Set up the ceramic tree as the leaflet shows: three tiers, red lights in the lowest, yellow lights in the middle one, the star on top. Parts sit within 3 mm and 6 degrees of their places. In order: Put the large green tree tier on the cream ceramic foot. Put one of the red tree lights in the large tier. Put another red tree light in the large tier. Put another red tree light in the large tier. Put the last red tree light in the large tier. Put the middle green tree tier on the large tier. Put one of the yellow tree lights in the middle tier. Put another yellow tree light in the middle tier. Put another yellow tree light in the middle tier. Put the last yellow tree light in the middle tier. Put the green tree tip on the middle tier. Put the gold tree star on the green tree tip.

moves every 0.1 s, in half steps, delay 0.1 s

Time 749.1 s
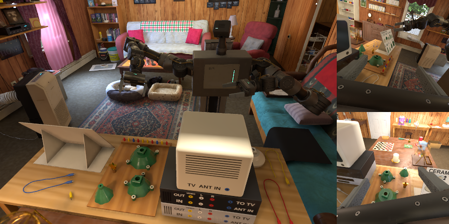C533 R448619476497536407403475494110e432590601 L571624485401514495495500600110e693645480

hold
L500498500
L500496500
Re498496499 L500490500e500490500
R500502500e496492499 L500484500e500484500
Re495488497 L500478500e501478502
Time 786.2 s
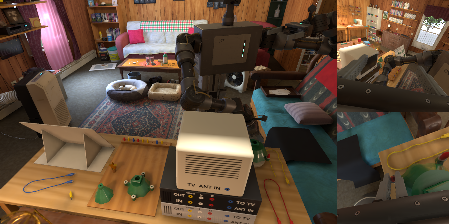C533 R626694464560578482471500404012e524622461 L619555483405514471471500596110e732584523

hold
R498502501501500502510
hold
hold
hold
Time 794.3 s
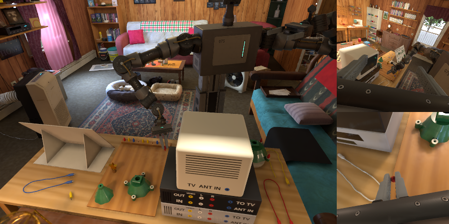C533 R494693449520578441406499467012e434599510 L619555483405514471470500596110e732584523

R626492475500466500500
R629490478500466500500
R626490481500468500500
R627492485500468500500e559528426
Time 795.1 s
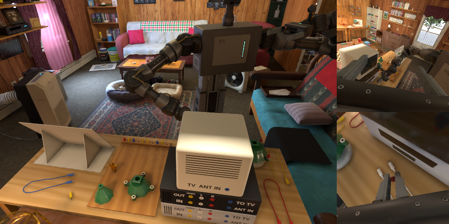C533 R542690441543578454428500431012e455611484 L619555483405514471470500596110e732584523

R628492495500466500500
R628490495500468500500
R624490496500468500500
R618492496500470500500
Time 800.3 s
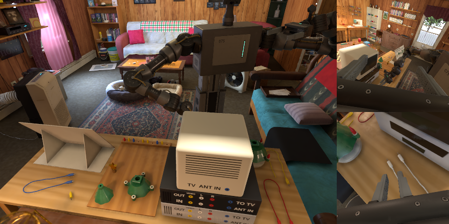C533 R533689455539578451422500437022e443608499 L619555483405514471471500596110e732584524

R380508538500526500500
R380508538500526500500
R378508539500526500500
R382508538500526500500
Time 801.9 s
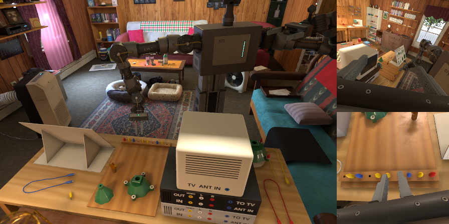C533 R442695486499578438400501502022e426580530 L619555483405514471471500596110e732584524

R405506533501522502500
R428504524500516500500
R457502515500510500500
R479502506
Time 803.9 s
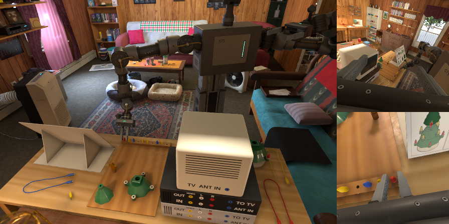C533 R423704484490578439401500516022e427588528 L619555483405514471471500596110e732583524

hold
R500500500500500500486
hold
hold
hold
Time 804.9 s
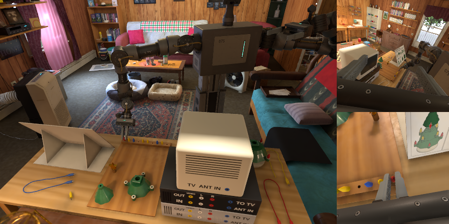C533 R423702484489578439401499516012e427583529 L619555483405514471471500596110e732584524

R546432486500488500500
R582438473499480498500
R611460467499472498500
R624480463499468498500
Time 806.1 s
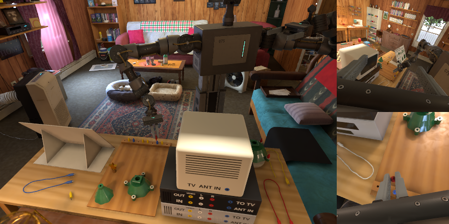C533 R481688466521578441406500466012e428587524 L619555483405514471470500596110e732583523

R630498475502470499500
R631498477500470500500
R632498481500472500500e535566442
R633498485500472500500e542564433
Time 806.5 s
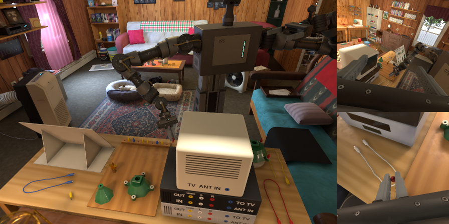C533 R506688461532578447415499448012e433600515 L619555483405514471470500596110e732583523

R633498489502474499500
R632498496502474499500
R632498500500476500500
R633498504500478500500
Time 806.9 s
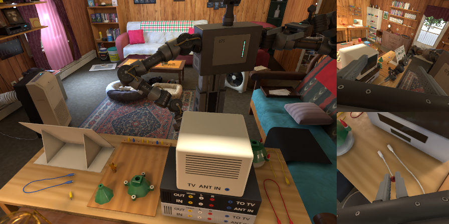C533 R531688459541578453425500434012e443612501 L619555483405514471470500596110e732583524

R630498509500480500500
R630498515500482500500e592552424
R630498522500484500500e601548426
R626498525500486500500e606544430
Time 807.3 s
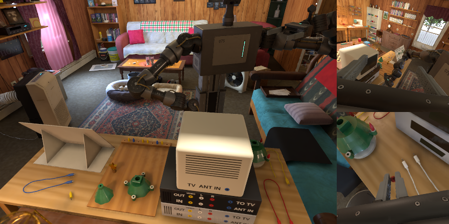C533 R556687460547578459434500425012e460623487 L619555483405514471470500596110e732583524

R624498531500488500500e613542439
R613498535500490500500e610536448
R589500532
R561500521500496500500
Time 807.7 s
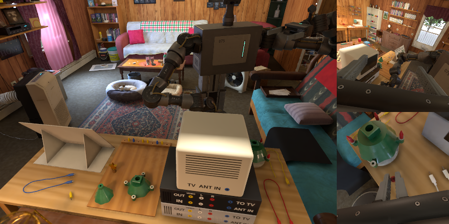C533 R579687466550578462440500420012e480630477 L619555483405514471470500596110e732583524

R531500512
hold
hold
hold
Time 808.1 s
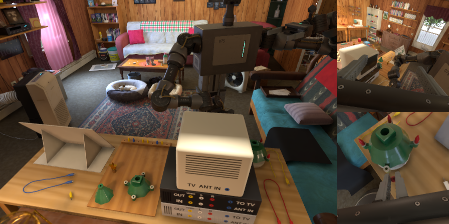C533 R585687468550578463441500419012e484631475 L619555483405514471471500596110e732583524

hold
R512500498
R524500497
R534502494502500499500
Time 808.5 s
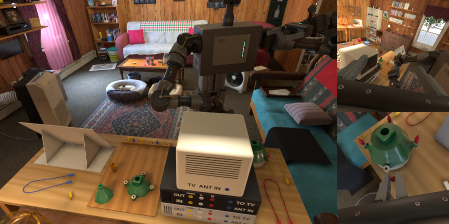C533 R586687467550578463441500419012e486631475 L619555483405514471471500596110e732583524

R536502493
R536502493
R532500495
R524500497
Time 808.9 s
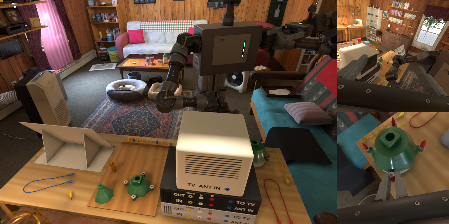C533 R592688466550578464441501419012e493632472 L619555483405514471470500596110e732583524

R514502498
R508506500
R502512499
R500514500
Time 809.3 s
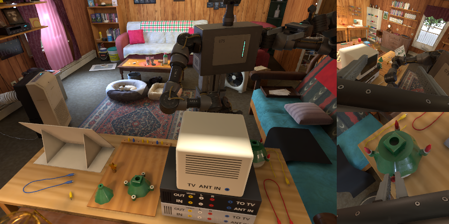C533 R595688466550578464441501419012e495633472 L619555483405514471471500596110e732583524

R498514501
R498514501
R498516501
R500518500
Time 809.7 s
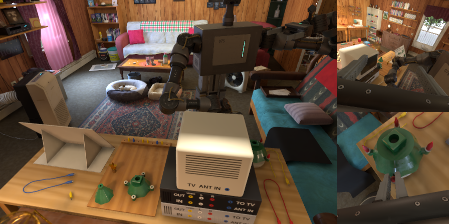C533 R595691466550578464441501419012e494635474 L619555483405514471471500596110e732583524

R500516500
R500510500
hold
hold
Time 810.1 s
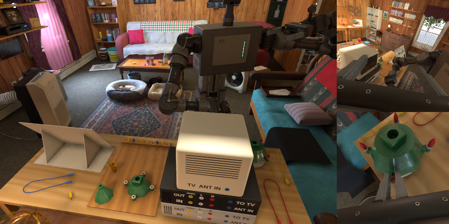C533 R595694466550578464441501419012e494636475 L619555483405514471471500596110e732583524

R500500500500500500540
R500500500500500500540
R500500500500500500540
R501500502500500500537
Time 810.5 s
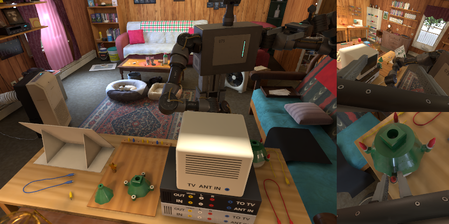C533 R595694466550578464441501419035e494636475 L619555483405514471471500596110e732583524

hold
hold
R500496500
R500484500
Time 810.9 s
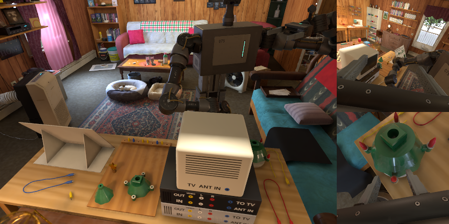C533 R595694466550578464441501419058e494636475 L619555483405514471471500596110e732583524

R495468497
R471454494
R441452491501502502500
R408464486
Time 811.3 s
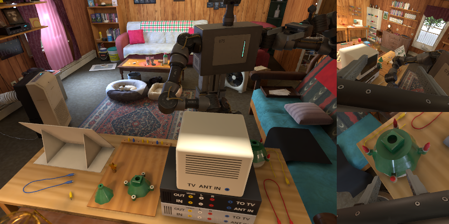C533 R590687465550578463441500419058e491631472 L620555483405513471471500596110e732584524

R388480483500504500500
R377492481500504500500
R375494481500504500500
R377494481500504500500e381450561
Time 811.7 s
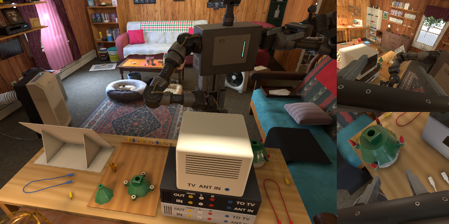C533 R569684462549579462439500421058e469624480 L619555483405514471471500596110e732584524

R379494480500504500500e388444565
R380494478500506500500e397444568
R380494476500508500500e406442570
R378494476500508500500e417438571
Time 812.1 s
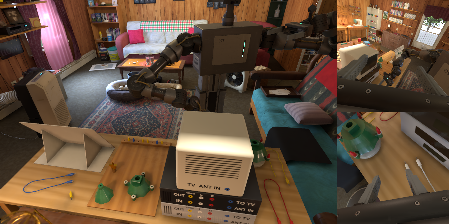C533 R546683458547579461436500423058e449614493 L619555483405514471471500596110e732584524

R377494474498510499500e427434570
R378494470498512499500
R382494469500514500500
R380492463500516500500
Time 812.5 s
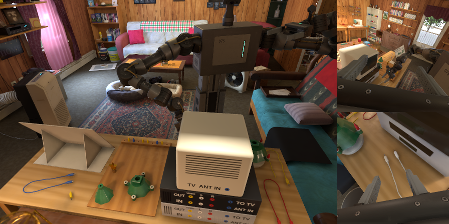C533 R523681453545578457430500428058e437601505 L619555483405514471471500596110e732584524

R382494460500520500500
R382494456498524501500
R385494451498528501500
R392494445498532501500
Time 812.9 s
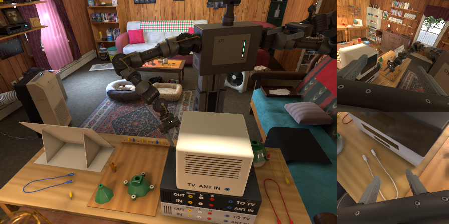C533 R501680446538578450421500439058e432593514 L619555483405514471471500596110e732583524

R397494441498538499500
R411494439498540499500
R425496439498542501500
R438496439498542501500
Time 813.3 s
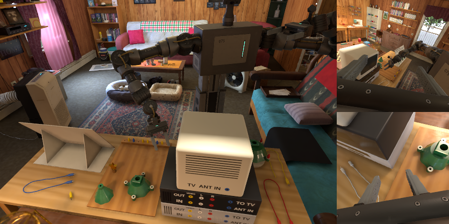C533 R483679435525577442408500461058e431590515 L619555483405514471470500596110e732583524

R445496441498542501500
R448498445498542501500
R450500446498542501500
R448504447498542501500
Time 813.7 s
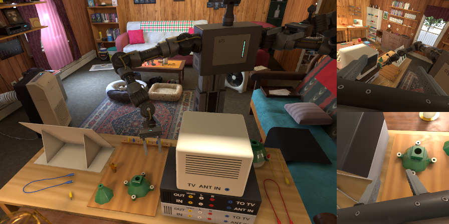C533 R472679424508577436401500487058e433593512 L619555483405514471470500596110e732583524

R449510449498542501500
R448520453498540501500
R450530459498536501500e521526466
R460534472500528500500
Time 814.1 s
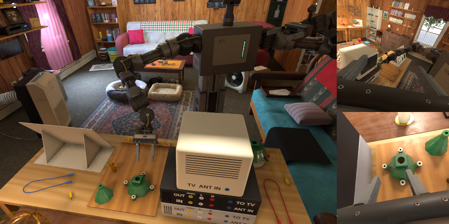C533 R463682415491576436401500513058e436598506 L619555483405514471470500596110e732583524

R471532481500520500500
R486520494
hold
R498500501
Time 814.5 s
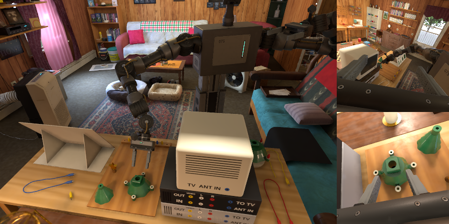C533 R459687413486576437402500522058e438601503 L619555483405514471470500596110e732584523

hold
R500500500
R499502490
R494506475
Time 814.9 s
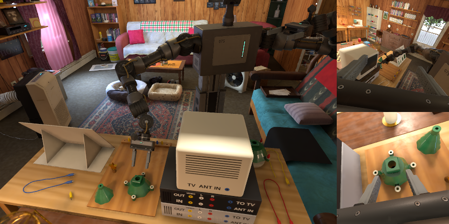C533 R459687412486576437402500522058e438601503 L619555483405514471471500596110e732584523

R492510459
R489518451
R491524455498502501500
R493530464
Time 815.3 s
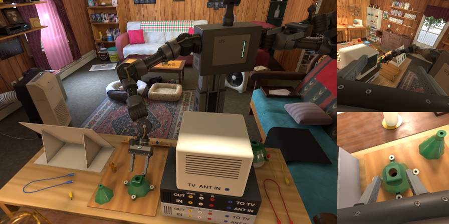C533 R457690404486576437402500522058e442605498 L619555483405514471470500596110e732584523

R496530478
R497526490
R499518498
R499514502
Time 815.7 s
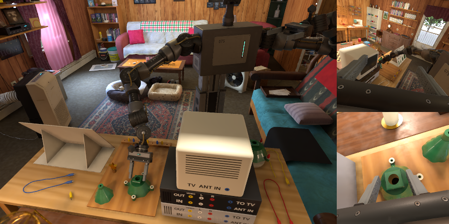C533 R456695401485576436403500523058e445609496 L619555483405514471470500596110e732584523

R500508500
R500504500
hold
hold
R500500500500500500470
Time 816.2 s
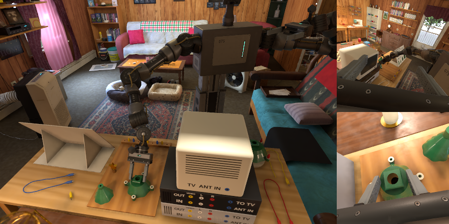C533 R456696401485575436403500522058e445609496 L619555483405514471471500596110e732584523

hold
hold
hold
hold
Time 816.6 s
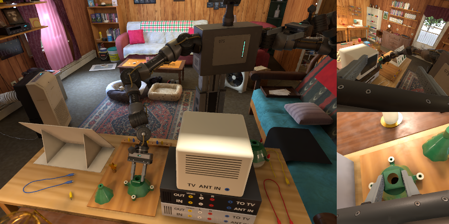C533 R456696401485575436403500522040e445609496 L619555483405514471471500596110e732584523

hold
R501492504
R503480510
R509468531500498500500
R518464561500494500500
R526466594500492500500
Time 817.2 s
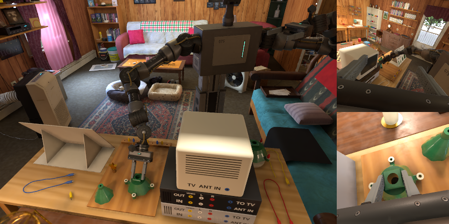C533 R457693405485576436402500522040e442605499 L619555483405514471471500596110e732584523

R532470612499490498500
R538476614499488498500
R547478613500486500500
R558478608500482500500
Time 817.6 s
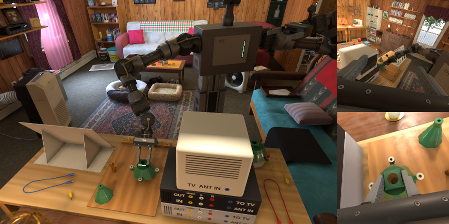C533 R464687425490575435401500515040e434597511 L619555483405514471471500596110e732584523

R567476603500478500500
R579474595500474500500
R589470588500468500500
R599468573499464498500
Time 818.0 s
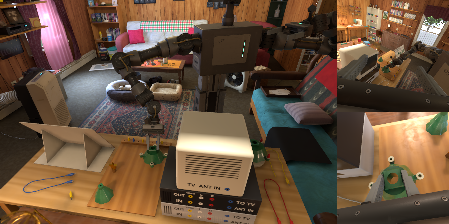C533 R477683443499575434400499501040e430592518 L619555483405514471471500596110e732584523

R607468558499462498500
R613470543500460500500
R616470530500458500500
R614470518502458499500
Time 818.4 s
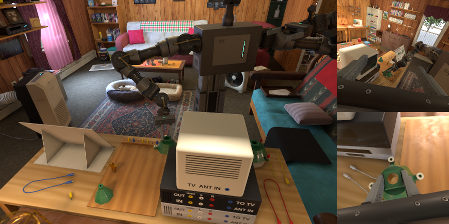C533 R497677454515575436403499476040e431593517 L619555483405514471471500596110e732584523

R613470508501458498500e520522456
R612472498500458500500
R610472492500456500500
R611474486500458500500
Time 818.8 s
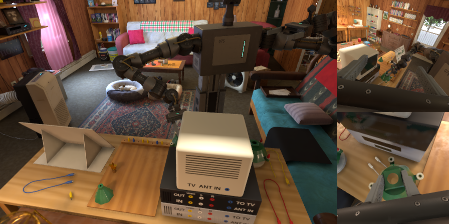C533 R518672454532576443413500451040e436599507 L619555483405514471470500596110e732584523

R609472482500458500500
R609474480500458500500
R607474480500458500500
R607474480500458500500e569510417
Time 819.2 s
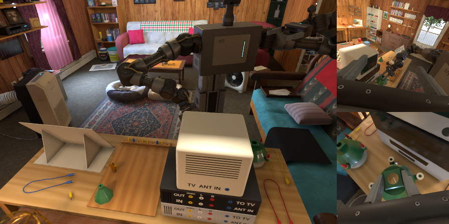C533 R539667451546576454430500429040e446604492 L619555483405514471470500596110e732583523

R605472481500460500500e569502419
R605472481500460500500e574500421
R606474483500458500500e578500426
R604480483499458498500e580502434
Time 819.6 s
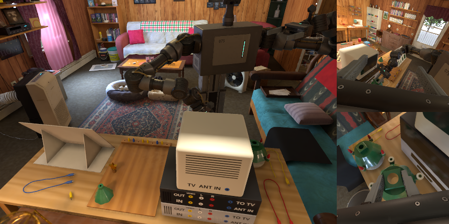C533 R559662447557576468451500413040e459604477 L619555483405514471470500596110e732583524

R598486487499458498500e580500440
R589500492500460500500
R577514498500460500500
R557526502500468500500
